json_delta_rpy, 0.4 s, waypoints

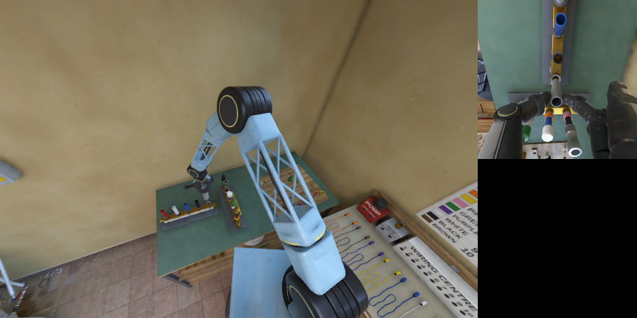R 532 444 215, 4 1 -100, 93 38 4, 15, tips 0 -22 175, 30 103 174, 0 16 177, -30 100 175. Base. Head 3 47. Camera 20 208 1103, 68 4 -73, 5 -100 0

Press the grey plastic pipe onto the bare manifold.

{"arm": {"position": {"x": 0.4, "y": -0.5, "z": -6.6}, "rotation": {"roll": 0.2, "pitch": -0.3, "yaw": 0.0}, "grip": 0.00, "thumb": {"thumb_x": 0.0, "thumb_y": 18.0, "thumb_z": -7.2}, "index": {"index_x": 0.0, "index_y": 5.4, "index_z": -3.7}, "middle": {"middle_x": 0.0, "middle_y": -28.4, "middle_z": -14.5}, "ring": {"ring_x": 0.0, "ring_y": -0.2, "ring_z": 0.1}}}
